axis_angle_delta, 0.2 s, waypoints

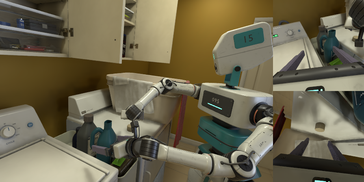R 529 -276 110, -25 -84 -49, 96 -29 0, 85. L 719 -7 110, 42 -83 -37, -89 -45 0, 128. Camera 813 627 510, -31 -93 -22, -95 30 8

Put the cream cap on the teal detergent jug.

right position: 0.0 0.1 0.1; rotation: 0.25 -0.15 0.96 1.3; gripper: 8.6
left position: 0.0 0.0 0.0; rotation: 0.07 0.70 0.71 0.3
